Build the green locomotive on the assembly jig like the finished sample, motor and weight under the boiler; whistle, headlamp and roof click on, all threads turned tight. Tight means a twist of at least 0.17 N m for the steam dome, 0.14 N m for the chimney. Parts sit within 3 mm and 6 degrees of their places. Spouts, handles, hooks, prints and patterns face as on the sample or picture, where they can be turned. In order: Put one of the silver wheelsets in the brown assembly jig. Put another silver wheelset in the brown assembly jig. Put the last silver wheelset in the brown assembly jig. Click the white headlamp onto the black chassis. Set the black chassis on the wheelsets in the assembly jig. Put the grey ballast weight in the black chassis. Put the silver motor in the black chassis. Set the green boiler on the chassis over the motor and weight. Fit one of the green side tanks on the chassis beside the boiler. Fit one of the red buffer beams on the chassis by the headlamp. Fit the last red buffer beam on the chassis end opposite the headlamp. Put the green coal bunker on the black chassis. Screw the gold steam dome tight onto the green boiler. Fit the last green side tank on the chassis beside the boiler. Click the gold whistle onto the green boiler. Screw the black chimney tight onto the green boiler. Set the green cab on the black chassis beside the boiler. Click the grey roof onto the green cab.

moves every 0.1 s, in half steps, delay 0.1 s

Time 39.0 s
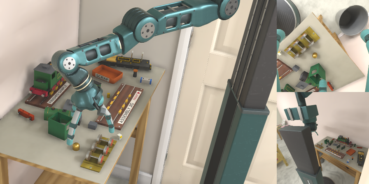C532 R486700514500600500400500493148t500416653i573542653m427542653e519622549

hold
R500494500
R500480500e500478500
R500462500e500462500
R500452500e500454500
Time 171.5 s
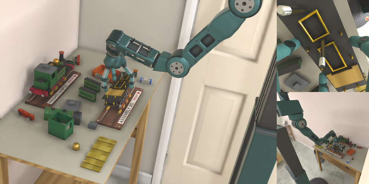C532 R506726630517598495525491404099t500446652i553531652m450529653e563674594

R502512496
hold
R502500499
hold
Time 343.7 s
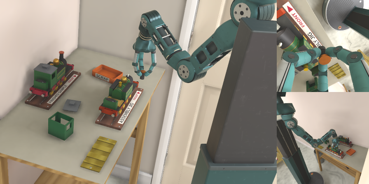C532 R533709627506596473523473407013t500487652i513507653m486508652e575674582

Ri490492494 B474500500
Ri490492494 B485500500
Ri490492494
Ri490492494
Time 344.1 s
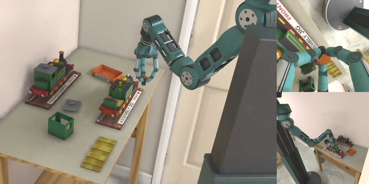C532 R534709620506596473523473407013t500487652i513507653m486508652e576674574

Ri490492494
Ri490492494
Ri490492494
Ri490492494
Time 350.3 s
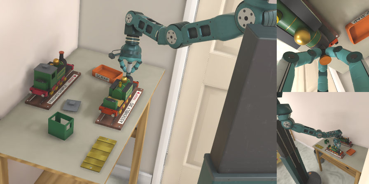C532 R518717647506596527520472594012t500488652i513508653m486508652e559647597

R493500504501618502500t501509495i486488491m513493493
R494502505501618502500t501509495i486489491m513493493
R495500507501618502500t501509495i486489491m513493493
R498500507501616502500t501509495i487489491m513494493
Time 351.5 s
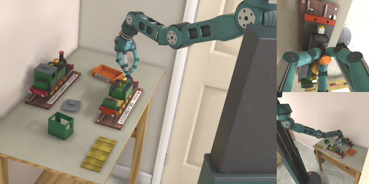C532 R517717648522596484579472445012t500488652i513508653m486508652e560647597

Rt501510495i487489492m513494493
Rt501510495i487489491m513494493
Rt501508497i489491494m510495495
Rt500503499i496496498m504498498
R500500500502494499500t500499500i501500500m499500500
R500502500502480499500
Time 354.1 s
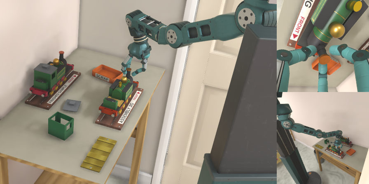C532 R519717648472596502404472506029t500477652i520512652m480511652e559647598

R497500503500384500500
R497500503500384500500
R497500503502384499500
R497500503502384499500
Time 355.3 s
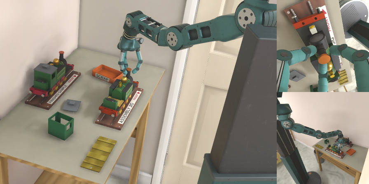C532 R518717648511596475541473413029t500477652i520512652m480511652e561649596

R501500502
hold
hold
R500500500500502500500t500502500i499499500m501499500
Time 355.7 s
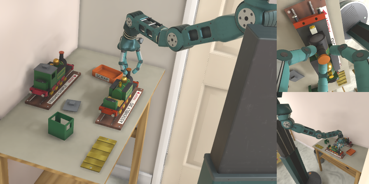C532 R518717648511596475541473413029t500477652i520512652m480511652e560649597

R500500500500504500500t500505500i496498500m504498500
R502500499500506500500
R502500499500508500500t500505500i496498500m504498500
R502500499500524500500t500505500i496498500m504498500
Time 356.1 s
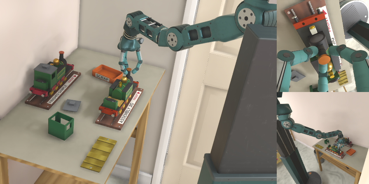C532 R518717648511596475538473412021t500482652i517510652m484509652e560649596

R501498502500544500500t500505500i496498500m504498500
R503500500500574500500t500499500i496498500m504498500
R504500499500594500500i496498500m501500500
R504500499500582500500t500506498i495497498m504497498
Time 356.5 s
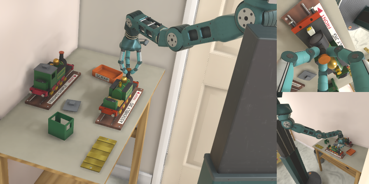C532 R518717648500596473502473404016t500483653i514508653m486508653e560649596

R503500500500556500500t500511496i491495495m510494495
R500500500500542500500t500513494i487493491m514492491
R502500499499538498500
R502500499500538500500
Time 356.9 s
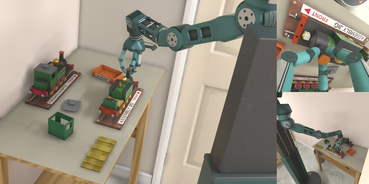C532 R518718648489596475463473411012t500485652i512507652m487507652e560648597

R502498499500544500500t500511495i488493493
R503498497498568501500m513493493
R502498496498596501500
R502498496498612501500
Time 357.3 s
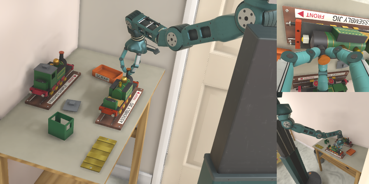C532 R518718648479596481430472434012t500485652i512507652m487507652e560648597

R502498496499616498500
R501498494497616500500
R499498496500616500500
R499498496500616500500
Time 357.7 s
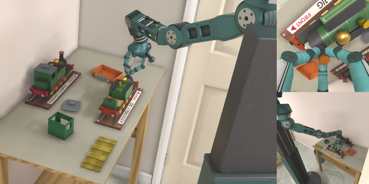C532 R518718647472596502404472506012t500485652i512507652m487508652e559647597

R499498496498616501500i488494493m514493492
R497498497498616501500
R497498497498616501500i488494493m514493492
R497498497500616500500i488495494m514493493
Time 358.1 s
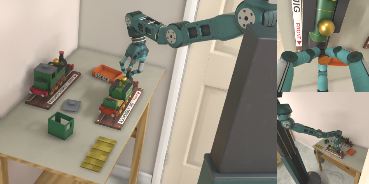C532 R518718647483596522440472575012t500485652i512507652m487508652e559646598

R499498498500616500500i488495494m514494493
R497498500500616500500i488495493m514494492
R497498500500616503500i487495493m514494492
R498498501501616502500i487495493m514494492
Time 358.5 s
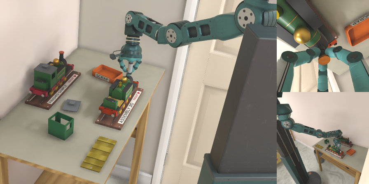C532 R518718647505596527514472595012t500485652i512507652m487507652e559646598

R498498501501616502500i487495493m514494492
R497498503500616500500i487495493m514494492
R498498504500616500500i487495493m514494492
R500498503500616500500i487495493m514494492
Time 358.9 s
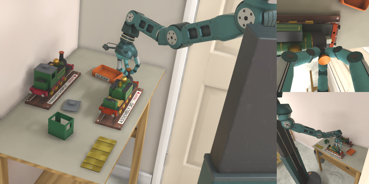C532 R518718647523596515579473554012t500485652i512507652m487507652e560647598

R500500503503616500500i487495494m514495493
R501500504503618500500i487495494m514495493
R503498503503612500500i487495493m514495492
R501498502500590500500i487495493m515495493
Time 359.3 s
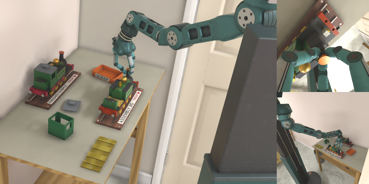C532 R518718648526596493594473478012t500485652i512507652m487507652e561648597

R501500502502562499500i487496493m515495493
R500500500502532499500i487496493m515495493
R502498499i487496493m515495492
Ri487496493m515495492
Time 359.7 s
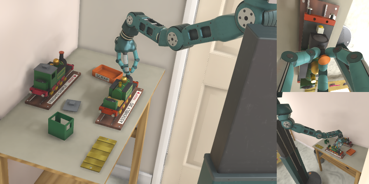C532 R517718648522596484579473445012t500485652i512507652m487507652e561649597

Ri487496493m515495492
Rt500509496i490497495m511497494
Rt500503499i497499499m504499499
R502498499500494500500t500499500i501500500m499500500
R500498497500478500500t500499500i501501500
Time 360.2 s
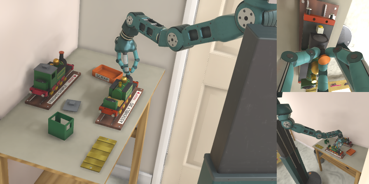C532 R517718648522596484579473445014t500485653i513507652m487508653e561649597

R500500497502458499500t500498500i501501500m499501500
R502500496500426497500t500498500i502501500m498501500
R502500496499400498500t500495500i505503500m495503500
R501498494500386500500t500494499
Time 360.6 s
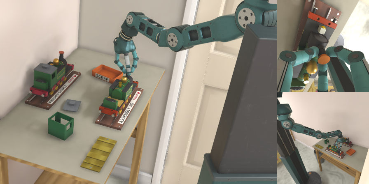C532 R518717647527596494594472479019t500481653i515509652m485509653e560648597

R500498497501384502500t500496499m496502500
R502500496500384500500i502501500
R503500497500384500500
R503500497500384500500
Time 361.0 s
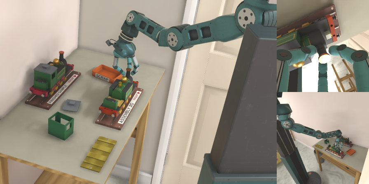C532 R518717647523596516579472555029t500477652i519511652m481511653e560648597

R504500499500384500500t500501501
R504498499499384498500
R504498499499384498500
R503500500500382500500
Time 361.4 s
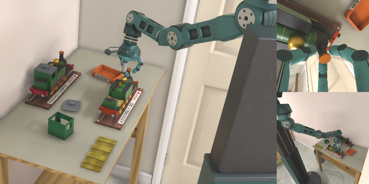C532 R518717647503596528513472595029t500477653i520511652m480511653e560647598

R504500502500382500500
R504500502500384500500
R501498502502384499500
R501500502502384499500
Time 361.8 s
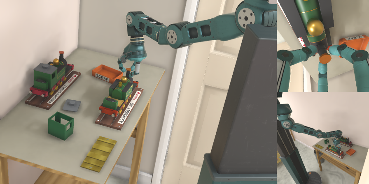C532 R519717647481596521438472574029t500478653i520511652m480511653e560647598

R500500503502384499500
R500500503499384498500
R500500503499382498500
R500500503500382500500
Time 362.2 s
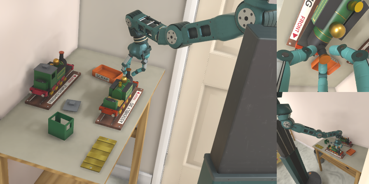C532 R518717648472596501404472504029t500478653i520511652m480511653e559646598

R500500503503384500500
R497500503503384500500
R497500503502384499500
R496500501500384500500
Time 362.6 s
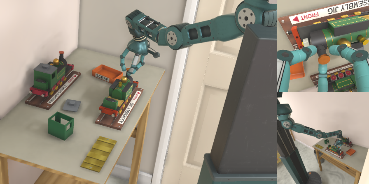C532 R518717648480596480433472432029t500478653i520511652m480511653e560647597

R496500501500384500500
R496500501500384500500
R497500500502388499500
R498500501501410502500
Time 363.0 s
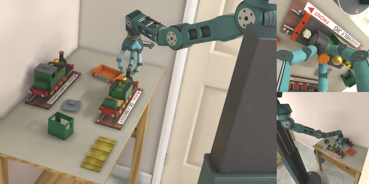C532 R518717648501596472504472404029t500478653i520511652m480511653e560648597

R500500500501438502500
R500500500501468502500
R502500499500488500500
hold
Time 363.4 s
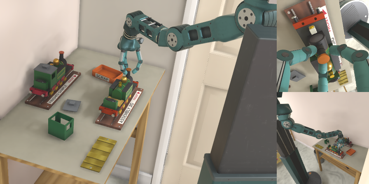C532 R518717648511596475541473413029t500478653i520511652m480511653e560649596

hold
R500500500500502500500t500504500i498499500m503498500
R500500500500504500500t500506500i496498500m505497500
R500500500500506500500t500506500i496498500
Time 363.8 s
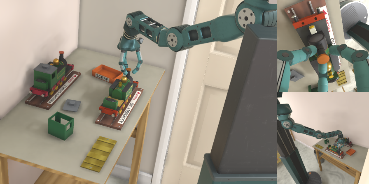C532 R518717648511596475540473413026t500480653i519511652m482511653e560649596

R501500502500510500500t500506500i496497500m505497500
R503500500500524500500t500501499i496497500m505497500
R503500500500542500500i496497500m505497500
R504500499500574500500i495497500m500500499
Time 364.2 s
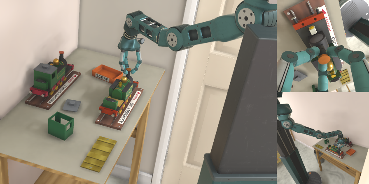C532 R518717648508596474529473408016t500483653i514508653m486508653e560649596

R504500499500600500500t500505498i497498498m504498497
R504500499499612498500t500509497i493496495m509494495
R504500499499616498500t500513495i489493493m515491492
R503500497500616500500i487493492m516490491
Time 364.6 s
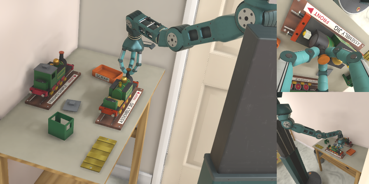C532 R518717648489596474463472411014t500484652i512507652m487508653e560648597

R503498495500616500500
R503498495500616500500
R502498496500616500500m515491492
R502498496498616501500
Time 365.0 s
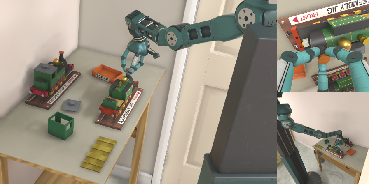C532 R518718647474596491410472467013t500485652i512507652m487507653e560648597

R501498494498616501500
R499498496498616501500
R499498496498616501500
R497498497498616501500
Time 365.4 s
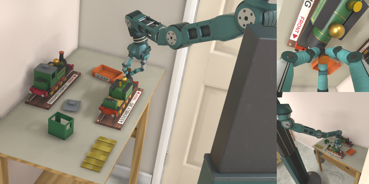C532 R518718647475596513415472544013t500485652i512507652m487507653e559647597

R497498497498616501500
R499498498500616500500
R497498500500616500500
R497498500498616501500
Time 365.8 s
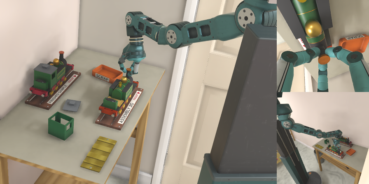C532 R518718647493596527475472593013t500485652i512507652m487507653e559646598

R497498500498616501500
R498500501501616502500
R497500503501616502500
R497498503501616502500
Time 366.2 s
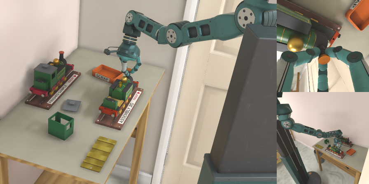C532 R518718647515596523551472582013t500485652i512507652m487507653e560647598

R500498503500616500500
R500500503501616502500
R501500504503618500500
R501500504503618500500
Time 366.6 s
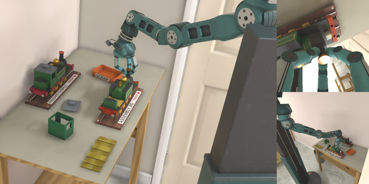C532 R518718647527596504595473518013t500485652i513507652m488507653e560648597

R501500504502612499500
R503500503502588499500
R501500502503562500500
R501498502503532500500
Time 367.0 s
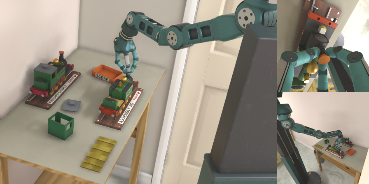C532 R518718648523596485584472453013t500485653i512507652m488507653e561648597

R500498500502512499500
hold
Rt500509495i489494494m512492492
Rt500507496i491495495m510493494
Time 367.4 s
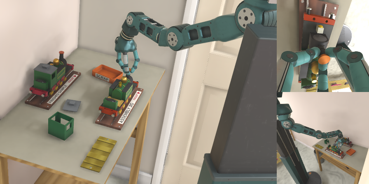C532 R518718648522596484579473445013t500485652i513507652m488507653e560648597

R502498499502498499500t500503499i497498499m504498498
R502498499500494500500t500500501i501500500m499500500
R502500499500478500500t500499500i501501500
R500500497500458500500t500498500i501501500m499501500
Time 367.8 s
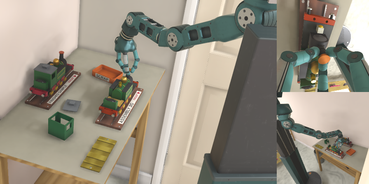C532 R518718648523596485582473450016t500483653i514508653m486508653e561649597

R502500496502426499500t500498499i502501499m498501499
R502500496500400500500t500495500i505503500m494503500
R499500496500388500500t500494499
R500498497500386500500
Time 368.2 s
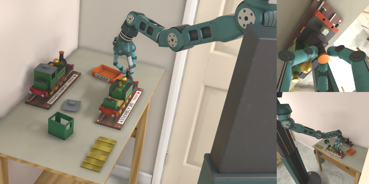C532 R518718647527596502596473508026t500478653i518510652m482510653e561649597

R500498497500384500500t500499500m498501500
R503500497500384500500
R503500497500384500500
R506500498500384500500
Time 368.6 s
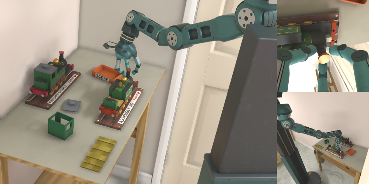C532 R518718647517596522559472576029t500477653i519511653m480511653e560648597

R504498499500384500500
R504500499499386498500
R503500500499386498500
R503500500500384500500
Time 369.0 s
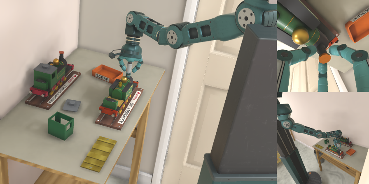C532 R518718647495596527485473595029t500477653i519511653m480512653e560646598

R503500500500384500500
R503500500502384499500
R501498504502384499500
R501500504500384500500
